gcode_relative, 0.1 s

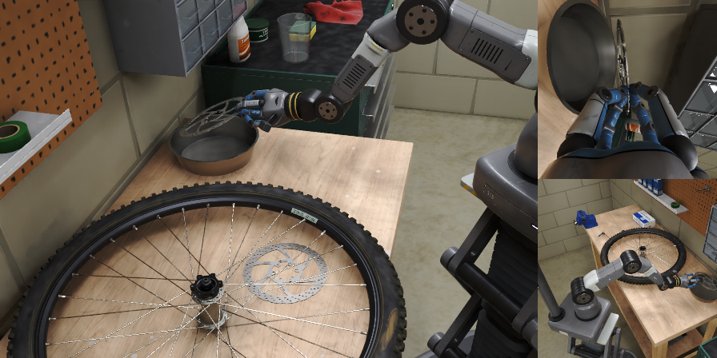R 410 -518 143, 58 -77 -25, -46 -57 68, 0, tips 0 -5 123, 8 0 123, 0 8 123, -6 0 122. Camera 868 567 791, -35 -73 -58, -88 46 -6

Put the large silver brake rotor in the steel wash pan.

G4 P0
